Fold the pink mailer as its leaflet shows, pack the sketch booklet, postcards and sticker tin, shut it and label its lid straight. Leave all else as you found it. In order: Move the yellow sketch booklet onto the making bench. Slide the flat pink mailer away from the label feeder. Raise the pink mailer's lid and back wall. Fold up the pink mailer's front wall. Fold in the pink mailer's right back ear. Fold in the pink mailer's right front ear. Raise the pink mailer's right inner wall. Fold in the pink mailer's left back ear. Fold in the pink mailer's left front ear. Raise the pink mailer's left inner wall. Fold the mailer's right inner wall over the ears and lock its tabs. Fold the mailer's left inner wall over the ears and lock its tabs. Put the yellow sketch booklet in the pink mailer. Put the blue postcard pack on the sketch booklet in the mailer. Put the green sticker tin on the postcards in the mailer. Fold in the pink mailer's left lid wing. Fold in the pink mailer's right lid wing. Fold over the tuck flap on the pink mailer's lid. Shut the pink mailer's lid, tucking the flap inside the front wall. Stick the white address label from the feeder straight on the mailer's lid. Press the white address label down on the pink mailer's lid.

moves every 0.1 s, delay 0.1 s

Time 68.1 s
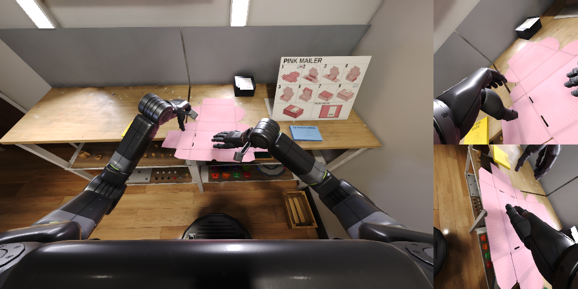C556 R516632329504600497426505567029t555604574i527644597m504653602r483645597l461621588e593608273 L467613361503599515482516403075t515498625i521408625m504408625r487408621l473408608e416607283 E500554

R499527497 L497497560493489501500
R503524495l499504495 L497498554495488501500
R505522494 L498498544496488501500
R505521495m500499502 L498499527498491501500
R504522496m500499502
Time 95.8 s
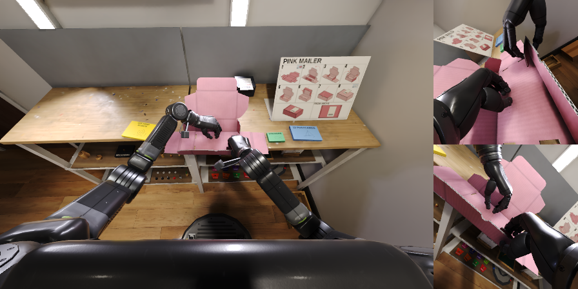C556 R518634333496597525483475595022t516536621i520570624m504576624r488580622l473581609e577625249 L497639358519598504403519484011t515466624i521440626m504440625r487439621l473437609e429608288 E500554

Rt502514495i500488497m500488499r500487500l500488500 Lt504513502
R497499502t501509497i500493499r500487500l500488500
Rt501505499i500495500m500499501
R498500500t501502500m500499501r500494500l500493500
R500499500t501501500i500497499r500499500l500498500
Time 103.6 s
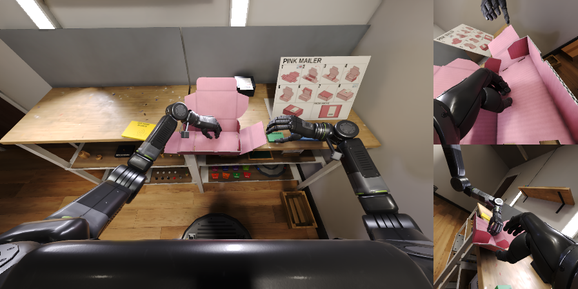C556 R558613338432571518431430518050t515514624i521579625m504579625r488580622l473580609e611604253 L496639358519598504403519484011t514466624i521440626m504440625r487439621l473437609e429608288 E500554

R509505527500486503500t500509500i500496500m500495500r500489500l500495500
R506503518500491502500t500503500i500496500m500495500r500495500l500495500
Rt500503500i500496500m500497500r500496500
Ri500496500
R499500500t500506499i500498500
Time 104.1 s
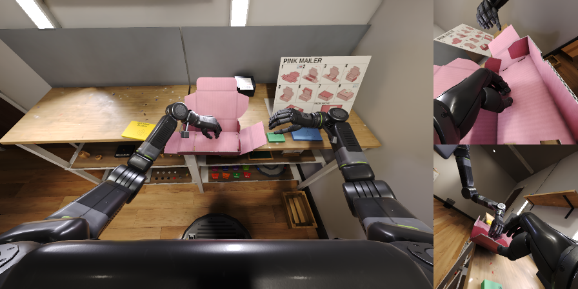C556 R562614348426567504433426503030t515524624i521571625m504569625r488570622l473571609e604600273 L496639358519598504403519484011t515466624i521440626m504440625r487439621l473437609e429608288 E500554

Rt499500500
R495504501500500500500t500499500i500499500
R482515501500498503500t500498500
R472525501500496505500t500503500i500497500m500496500r500496500l500496500
R473523501t500504500i500496500m500495500r500495500l500495500
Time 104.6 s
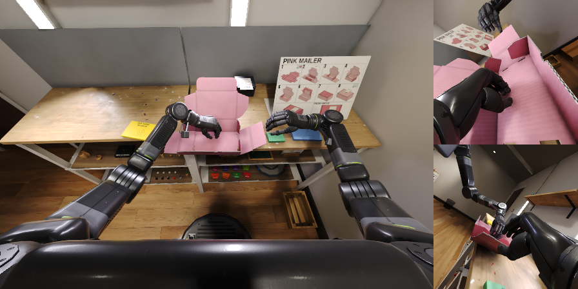C556 R557618348425566503434425502026t515526624i521567625m504568625r488568622l473570609e602601274 L496639358519598504403519484011t515466624i521440626m504440625r487439621l473437609e428608288 E500554

R482514501t500504500i500496500m500495500r500495500l500495500
R492506500t500504500i500496500m500495500r500495500l500495500
R498502500t500504500i501496500m500495500r500495500l500495500 L499513496
Ri501496500m500495500r500495500l500495500 Lt503511502
Rt500504500i500496500m500495500r500495500l500495500
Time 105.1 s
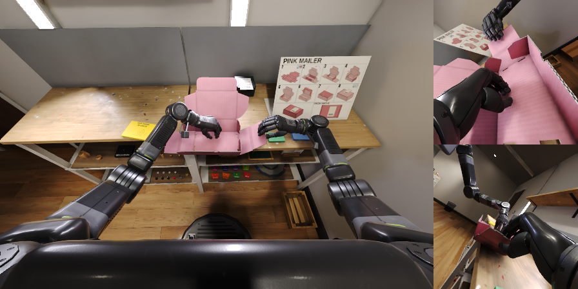C556 R551624348424564502436423501014t515532624i521562625m504560626r488561622l472563609e597605276 L496639358519598504403519484011t515466624i521440626m504440625r487439621l473437609e429608288 E500554

Rt500504500i500496500m500495500r500495500l500495500
R499499501500500499500t500504500i500495500m500494500r500495500l500495500
R498498500500500496500t500504500i500495500m500495500r500495500l500495500
R496496500500500491500t500504500i500495500
R495495500499500486500t500499500i500495500m500499499
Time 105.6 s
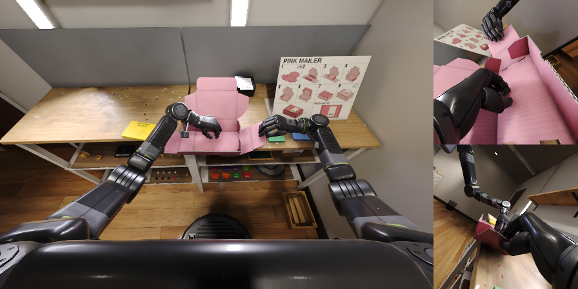C556 R551623348426567502433426501002t515537625i521555625m504552626r487553622l472554609e597604275 L496639358519598504403519484011t515466624i521440626m504440625r487439621l473437609e429608288 E500554

R493495501499500482500t500507498i500498499m500497499r500496500l500496500e514489499
R492495501499500480500t501515494i499495497m500495497r500498499
R492496500500500480500t502523491i499492496m500494497r501497498 Lt502511503
R491497500500500480500r501496498
R491498501500501480500m501493497r501497499l501499500
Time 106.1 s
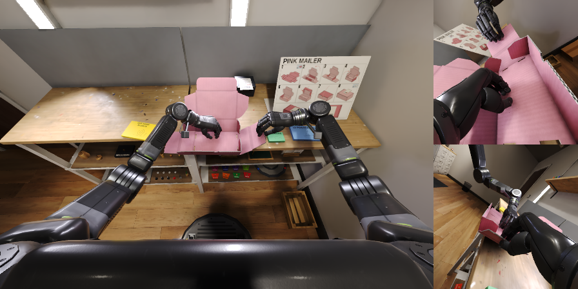C556 R549622348451587501413451501000t515538624i521551624m503552625r488551622l472550609e603599276 L496639358519598504403519484012t515466624i521440626m504440625r487439621l473437609e429608288 E500554

R490500501499501480500
R488501501499500480500 Lt503510502
R487503501499500480500m501494497
R486505501499500480500
R485507500499500480500
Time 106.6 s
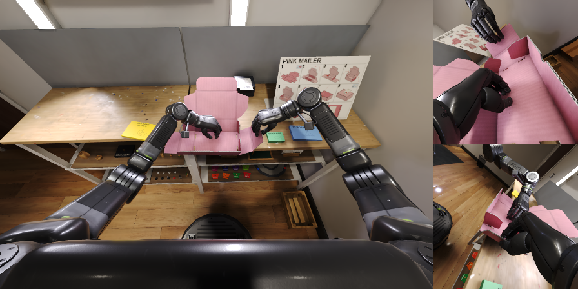C556 R546622348484599501401484502000t515537624i521550624m504551625r488550622l473549609e604594281 L496639358519598504403519484012t514467624i521440626m504440625r487439621l473437609e428608288 E500554

R484508500499500480500
R483510501499500479500
R481513501499500480500
R478516501500500484500
R478515501500500489500t502515495i500496499m500497499r500498499
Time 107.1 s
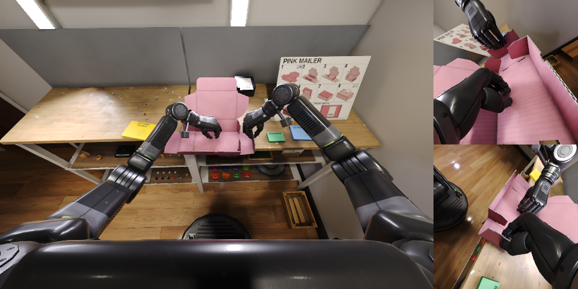C556 R541626348516599500401516502000t515537624i521550624m504551625r488551622l473550610e598590290 L496639358519598504403519484011t514466624i521440626m504440625r487439621l473437609e429608288 E500554

R487506501t500504499i500499500m500499500r500499500l500498499
R497496500500501502500t500499500i500501500m500501500r500500499l500498499
R506488500500501508500i500502500m500502500r500501500l500500499
R511483500500501513500t500500499i500503500m500503500r500503500l499501500
R513478500500501517500t500499499i500503500m500503500r500503500l500502500
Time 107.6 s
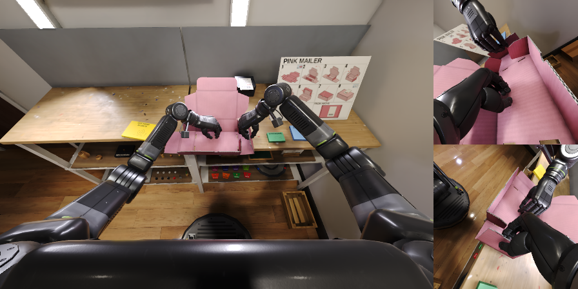C556 R538626348520598500402520502002t515534625i521552625m504552625r488552622l472553610e595590292 L497639358519598504403519484011t515466624i521440626m504440625r487439621l473437609e429608288 E500554

R512473500501502519500t500497500i500506500m500508500r500507500l500505500 Lt503511503
R505468501501504517500t500496500i500506501r500508500l500512500
R495467501500505513500t500498500i500505501r500506500l500509500
R482469501500508511500l500505499
R471475501501509508500t500502500i500502500 Lt503511502
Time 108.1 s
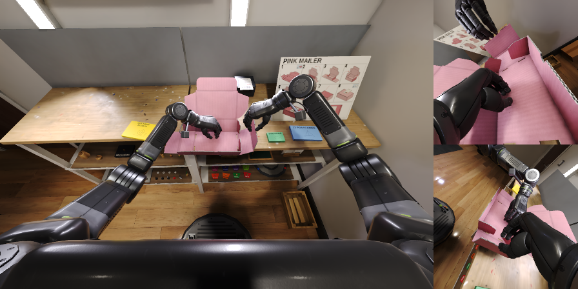C556 R538611348493600501401493508013t515531624i521559625m504560625r488560622l472563610e602590287 L496639358519598504403519484011t515466625i521440626m504440625r487439621l473437609e429608288 E500554

R460486502501509505500i500501500
R458494502500506503500 Lt503512502
R473499502500503501500
R490500501500501500500
Lt502512502
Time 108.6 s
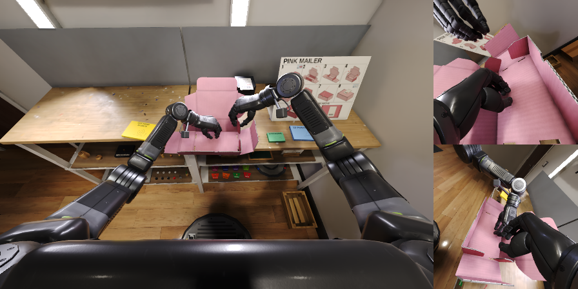C556 R523606349486599503403486519012t515533624i521560625m504560625r488561622l472563609e596592290 L497639358519598504403519484011t515466624i521440626m504440625r487439621l473437609e429608288 E500554

hold
Lt502512502
hold
hold
R501500500
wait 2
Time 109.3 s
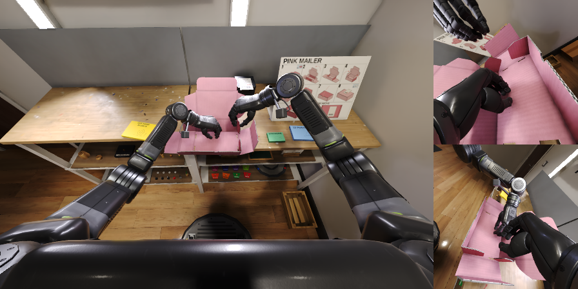C556 R523606349486599503403486519012t515533624i521560625m504560625r488561622l472563609e596592290 L497639358519598504403519484011t515466624i521440626m504440625r487439621l473437609e429608288 E500554

hold
R495500501 L499507498
R490501501 L499500499
R485503501500501500500 L497493499499499500500
R483504501 L491486498500498499500
R481506501500501500500 L474480496501493497500t500501501
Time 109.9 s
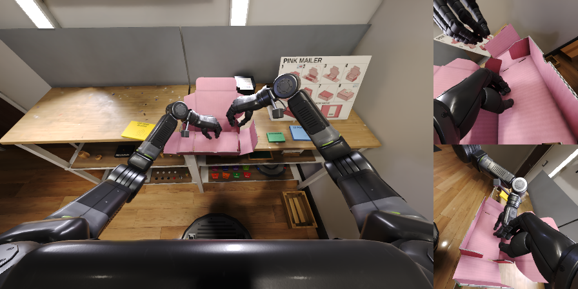C556 R520607349486599503403486520012t515533624i521560625m504560625r488561622l472563609e594592290 L496638357518598503403518484019t516473626i521440626m504440625r487439621l473437609e428607288 E500554

R480509501500502500500 L456478495501489496500t499492499
R478520502501503501500 L445481496501487495500t498490498
R478532503501503502500 L442484498502487493500
R483543504501502503500 L440487500504488490500
R488547505501501503500 L440489502505488487500e474507468
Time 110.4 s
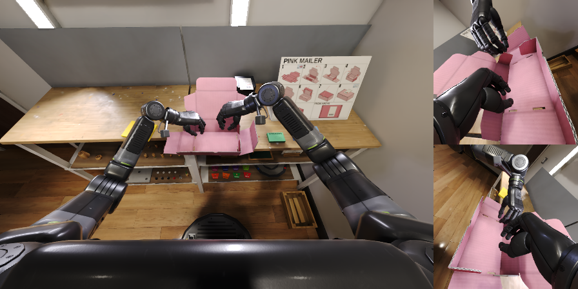C556 R510616351485599504404485523012t515533624i521560625m504560625r488561622l472563609e588597291 L476629356525597509409526468013t515468625i521440626m504440625r487439621l473437609e414609278 E500554

R494546504501500502500 L446492502506490487500
R497541502501499502500 L456494501506492488500
R500532501 L474496501504495493500
R501524500 L491499500502498497500
R501515500
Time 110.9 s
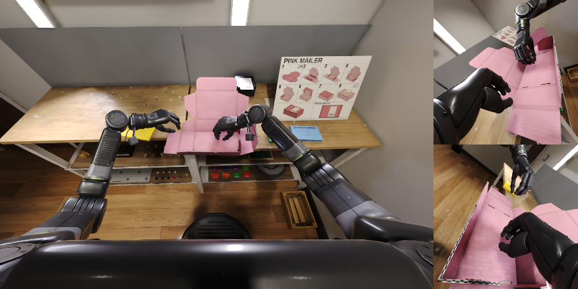C556 R506637353481598504405481523012t515533624i521560625m504560625r488561622l472563609e583604286 L453625358541588522423547457012t515467624i521440626m504440625r487439621l473437609e405611266 E500554

R501512499
R500512498
hold
Rt499497502 L500500502
Rt499496502
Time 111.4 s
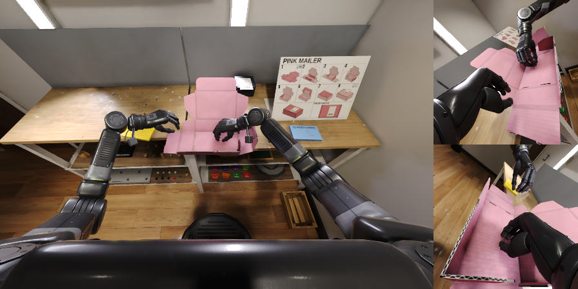C556 R506639354481598505405481523009t515536623i521560625m504560625r488561622l472563609e582605286 L452625358541588523423547457012t515467624i521440626m504440625r487439621l473437609e404612266 E500554

hold
R499512499t499495502
hold
Rt498494502 L500501502
L500501503
Rt498493501
hold
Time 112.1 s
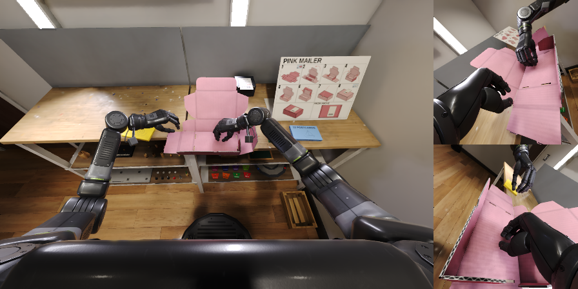C556 R506639354481598505405481523010t516535624i521560625m504560625r488561622l472563609e582605286 L452625359541588523423547458012t515467624i521440626m504440625r487439621l473437609e405612267 E500554

Rt498493501
hold
Rt498493502 L495505511498500502500
L486513530496500507500
L482518544495500509500
Rt498492502 L484519548495500508500
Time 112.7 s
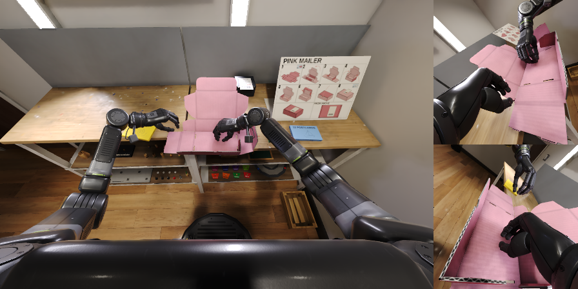C556 R506639354481598505405481523011t515534624i521560625m504560625r488561622l472563609e582605287 L451626362539589522422545457012t515467624i521440626m504440625r487439621l473437609e405609272 E500554

L491518542497500506500
L498515535
Rt497492502 L508511523500499501500
L517507512
L522504500
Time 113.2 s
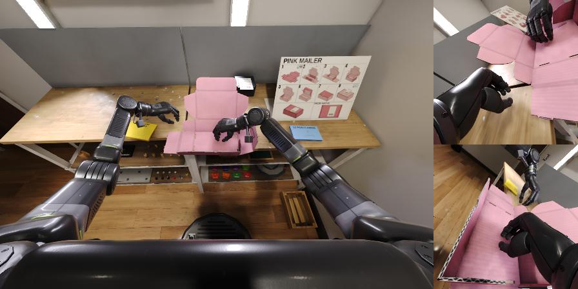C556 R506639354481598505405481523011t516534624i521560625m504560625r488561622l472563609e582605286 L446635381530594516418534455012t515467624i521440626m504440625r487439621l473437609e413599290 E500554

L523501491
Rt496491502 L519499482500497500500
L512495473501493499500
L508490468502488497500
L509487468503484496500
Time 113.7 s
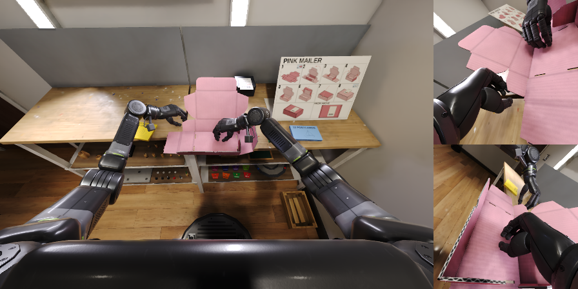C556 R506639354481598505405481523011t516534624i521560625m504560625r488561622l472563609e582605286 L456636378530594518419534452012t515467624i521440626m504440625r487439621l473437609e413606283 E500554

Rt496491502 L515487472503482495500i501499500
L522488477503482495500
L528492482503482496500
L530495488503481498500
L529499493502481499500i500499500
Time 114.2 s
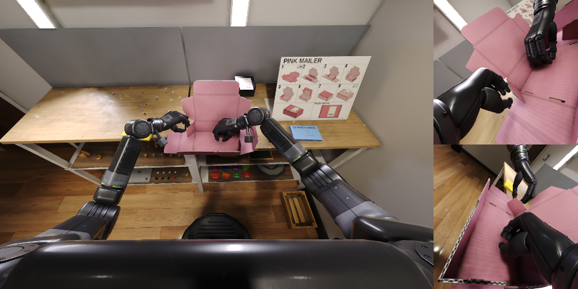C556 R506639354481598505405481523011t515534624i521560625m504560625r488561622l472563609e582605287 L464629363528590533441543432012t515467624i521440625m504440625r487439621l473437609e413618262 E500554

L526501497500481499500
L525505501499480500500e548514488
L523507504499480501500i500498500e545509492
Rt497490502 L522510507499481501500e543506494
L520511509499481500500e543503497
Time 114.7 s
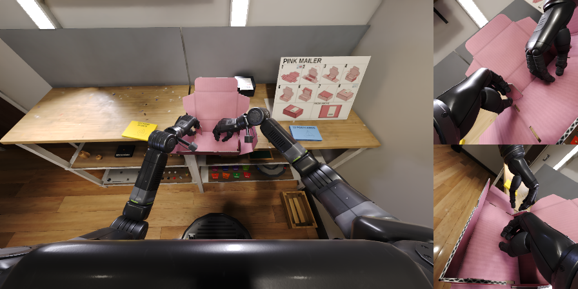C556 R506639354481598505405481523011t515534624i521560625m504560625r488561622l472563609e582605287 L476630362516589542468545417012t515467624i521440625m504440625r487439621l473437609e434626255 E500554

L518513511499480500500e540501500
L515514513499480501500e535498504
L511511511499484501500e523497506
L505506507500491501500i500500501e507498506
Rt497489502 Le498499504
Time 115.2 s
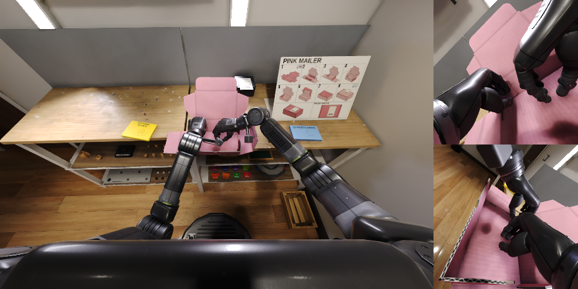C556 R506639354481598505405480523011t515534624i521560625m504560625r488561622l472563609e582605287 L484636366502590544496544410013t515467624i521439625m504440625r487439621l473437609e452626255 E500554

hold
L495496499500503500500t500504500i500496500m500496500r500496500l500496500e488500502
Rt498488502 L491488494500507500500i500495500e468500504
L486477486499511500500t500505500i500493500m500495500r500495500l500495500e446497510
L485470477496515500500t500505500i500492500m500495500r500495500l500496500e436492513
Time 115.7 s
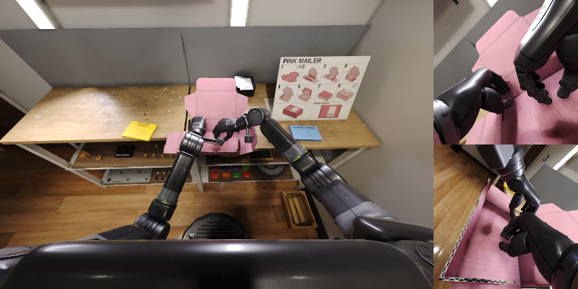C556 R506639354481598505405480523011t515534624i521560625m504560625r488561622l472563609e582605287 L484635366501590544496544410016t515469624i521438626m504438625r487437621l473435609e446626256 E500554

Rt497488501 L483470469494518501500i500495500m500495500r500496500l500496500e439489508
L482475464493519501500t500506500i500495500m500494500r500494500l500494500e444487499
L476482460494519501500i500498500r500496500l500496500
L468489457496519501500t500507500i500495500m500493500r500493500l500493500
L463493458497518501500t500504500i500497500m500496500r500496500l499497500
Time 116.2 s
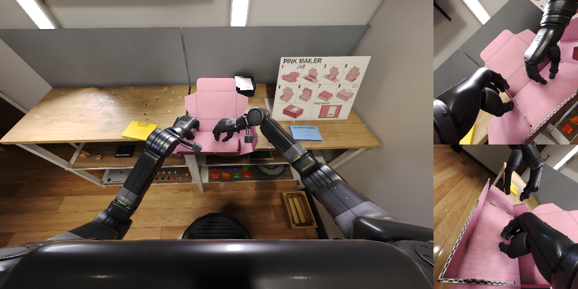C556 R506639354481598505405480523012t515533624i521560625m504560625r488561622l472563609e582605286 L476622351511593536471538412031t515476624i521429626m504430625r487430621l473427609e417621257 E500554

L463495463498516500500t500508500i500493500m500492500r500492500l500492500
Rt498490503 L472497474498511500500t501511500i500489500m500489500r500489500l500489500
L486499488499506500500i500491500
hold
Rt499491502 L501501502
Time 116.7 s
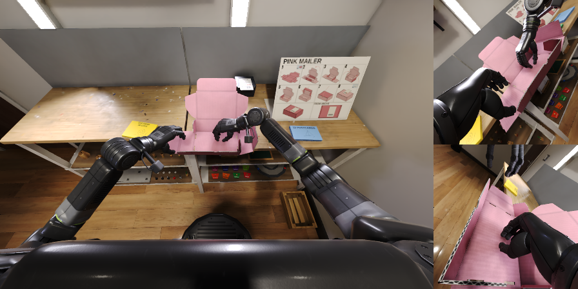C556 R506639354481598505405481523012t514533624i521560625m504560625r488561622l472563609e583605287 L460619333519594529449535421057t515489624i521417626m504417625r487416622l473413609e392609245 E500554

Lt500501500
Rt498491502
hold
L494505491500501500500
L484512471501503499500
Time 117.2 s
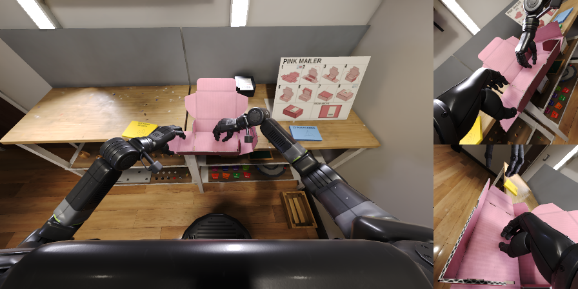C556 R506639354481598505405481523012t515533624i521560625m504560625r488561622l472563609e582605287 L460619332519594529449535421061t515491624i521416626m504415625r487415621l473412609e391609245 E500554

L478519459502504499500
L478525459502505499500
L485532474501504499500
L493538493
L500534512
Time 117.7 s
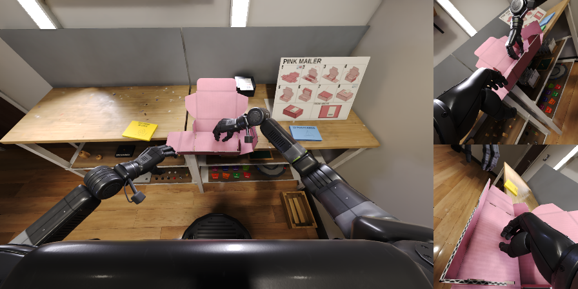C556 R506639354481598506405481523012t514533624i521560625m504560625r488561622l472563609e582605287 L451631316523593530444538426061t515491624i521416626m504415625r487415621l473412609e380596223 E500554

Rt499491502 L504520526
L507505533499496501500
L509494535497491502500
L515490533496487502500
Rt499492502 L523488530496485502500
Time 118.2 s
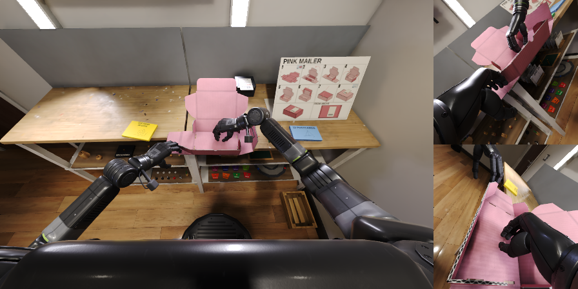C556 R506639354481598505405481523012t515533624i521560625m504560625r488561622l472563609e582605287 L454637329519594530450535421061t515491624i521416626m504416625r487415621l473412609e387606231 E500554

L531490523496484502500
L538492516496484502500
L541495508496485502500t500498500i500500499r500504500l500504500
L542498500497486502500t500492500i500503500m500502500
Rt498491502 L535500496498489501500t500485499i500507499m500504499r500506500l500506500
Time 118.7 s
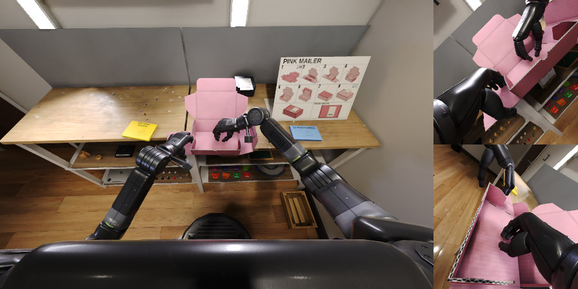C556 R506639354481598505405481523011t516534624i521560625m504560625r488561622l472563609e582605287 L468633337509596527470528409060t515491624i521417626m504415625r487415621l473413609e416624242 E500554

L522500497t501477497i500511499m500507499r500505500l499504500
L511501498499498501500t501481497i500511499m500508499r500505500l499504500e508502504
L506502499t501486497i500509499m500507500r500505500l500504500
L505502499499500500500t501488497i500508499m500505500
L506501500t501494498i500504499m500502500e499499503
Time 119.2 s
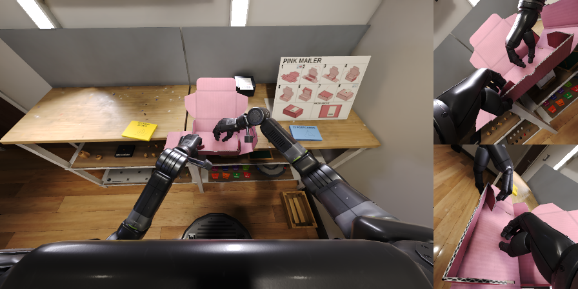C556 R506639354481598505405481523011t515534624i521560625m504560625r488561622l472563609e582605287 L479633334505597526479526406027t515469622i521430624m504425624r487424622l473422609e429627243 E500554

L506501500499500500500t502488496i500509498m500507499r500506500l500507500e497498505
Rt498490502 L505501500t502488497i500510498m500508499r500508500l500508500
L504500501499500500500l500508500
L504500501t501491498i500507499m500506500r500506500l500506500
L504500502499500500500t501494498r500505500l500505500
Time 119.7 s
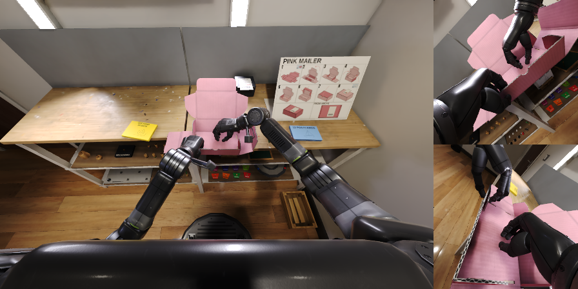C556 R506639354481598505405481523011t515534624i521560625m504560625r488561622l472563609e582605287 L481633334505597524480525405009t516460620i521438623m504434623r487433622l473431609e429627245 E500554

Lt501492498i500506499m500503500
Rt498490501 Li500507499m500503500r500504500l500504500
Lt502495499i500505499r500503500
Lt502496499i500505499r500503500l500503500
Lt502498500i500504499r500503500l500503500
Lt501499500i500502500r500501500l500501500
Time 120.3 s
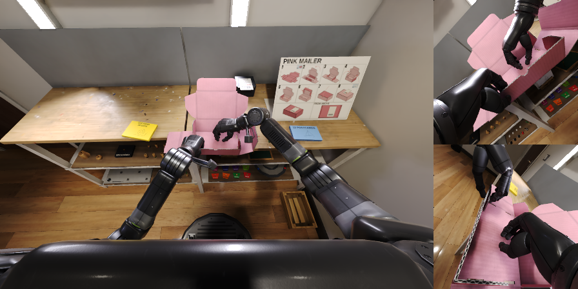C556 R506639354481598505405481523012t515533624i521560625m504560625r488561622l472563609e582605287 L482633334505597524480524405007t515461621i520439624m504439624r487439622l473437609e430627245 E500554

L501501500t500499500i500499500r500498500l500499500
Rt499491503 L499500500t500499499m500499500l500497500
L497497503t500500499i500498500m500498500r500497500l500497500
Rt499491503 L495490503t500499499i500501500m500499500r500499500l500499500
L493482501t500499500i500501500m500499500r500499500l500499500
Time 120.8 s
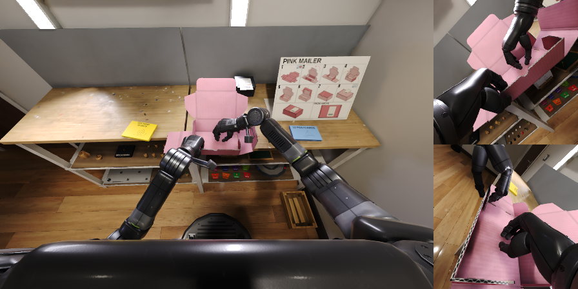C556 R506639354481598505405480523011t515534624i521560625m504560625r488561622l472563609e582605287 L482633334505597524480524405010t515463622i520437624m504438624r487438622l473436609e429627245 E500554

L492477497501500500500t499504500i500496500m500495500r500494500l500494500
L491474496501501499500t499515501i500486500m500488501r500487500l500486500
Rt498490502 L487479496500503498500t499511501i500491500m500494501r500493500l500492500
L482486498500505496500t500513501i500491500m500492501r500491500l500492500
L476493500500508494500t501506501i500498500m500497500r500497500l500498500
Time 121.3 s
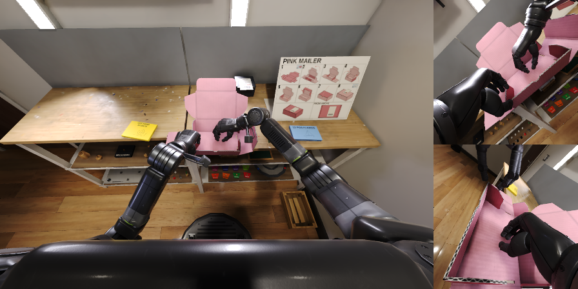C556 R506639354481598505405480523011t515534624i521560625m504560625r488561622l472563609e582605287 L478622332507597525478526406032t514474623i520427625m504429624r487428622l473425610e427626248 E500554

L470496502499512492500t501509501i501493501m500491501r500492500l500492500
L466497504499515490500t500511501i501491501m500489501r500490500l500493500
L463497507498517488500
L462498508498517488500t500506500m500495500l500495499
L460498509498517488500
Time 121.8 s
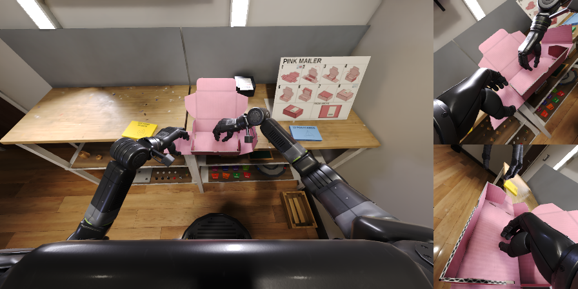C556 R506639354481598505405480523011t515534624i521560625m504560625r488561622l472563609e582605287 L464620332525595520462529412056t515488624i521417626m504417626r487416622l473416610e405619244 E500554

L461500507499515490500t500504500i500497500m500497500r500497500l499495499e466476493
L460501505501513492500t500504500i500496500m500496500r500496500l499496500e477482492
L467506502506511492500t500505500i500496500r500496500l500499500
L475512500512509492500t500506500i500494500m500495500r500495500l501498500
L484515497516506492500r500496500l500496499
